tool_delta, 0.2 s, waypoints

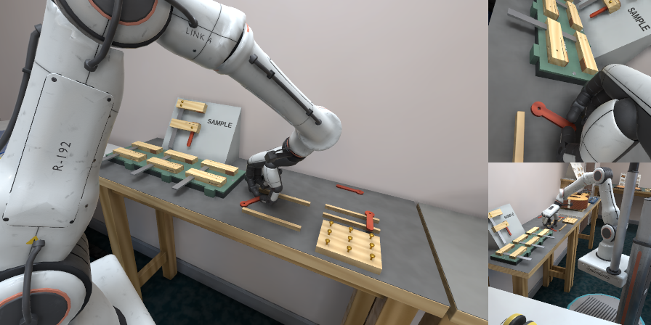R 72 394 594, -1 100 0, -57 0 83, 0, tips 24 50 155, 26 81 157, 9 62 101, -14 57 90, -30 56 82. Base. Camera 392, 3 42 91, 100 -6 0

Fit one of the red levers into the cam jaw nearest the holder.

R500500501500500500501t501506497i501494497m500500496r500501497l501501498 B500500500
